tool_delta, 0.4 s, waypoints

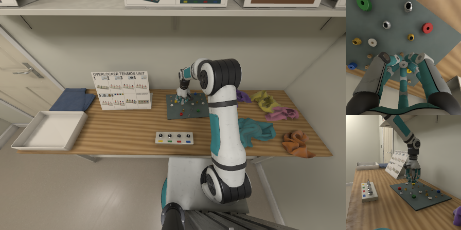R 79 710 624, 0 100 0, -93 0 38, 20, tips 0 -18 147, 17 -5 147, 11 14 147, -10 14 147, -17 -6 147. Camera 782, 0 83 56, 100 0 0

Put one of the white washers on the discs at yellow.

R567508474500500500485t500502500i498501500m498498499r501498498l501500499
